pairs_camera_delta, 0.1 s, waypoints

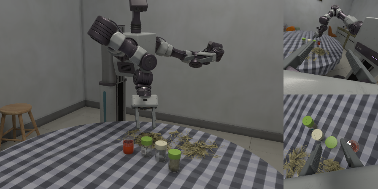R 18 137 1096, 6 93 -37, -99 1 -14, 55. L 302 -199 1529, -75 24 -62, -66 -18 73, 104. Camera 546, 2 -96 -27

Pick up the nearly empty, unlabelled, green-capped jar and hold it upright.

R: position x=+1 y=+12 z=+9 rotation rx=+0.4 ry=+0.4 rz=-0.1 | L: position x=+0 y=+0 z=+0 rotation rx=-0.1 ry=+0.0 rz=+0.0
